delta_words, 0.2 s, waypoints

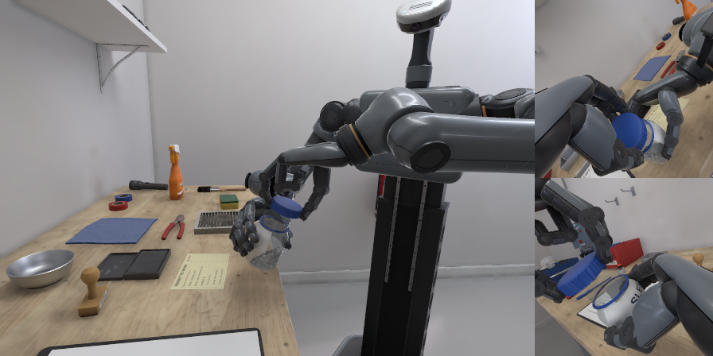R 10 222 474, 26 46 -85, -88 -25 -41, 55, tips 18 14 123, 27 86 126, 6 85 125, -16 87 121. L 39 148 466, -32 94 8, 87 32 -36, 47, tips 18 -14 123, 26 -77 125, 6 -78 124, -14 -43 56. Camera 339, 0 21 98, 100 -2 0

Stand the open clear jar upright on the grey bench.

R left 9 down 7 away 27 tipnear 1 tipright 6 close 15t503538489i500490500m500482496r500493499 L left 6 up 1 near 4 tipnear 2 tipright 4 close 15t504459487i498522495m500520493r500500500
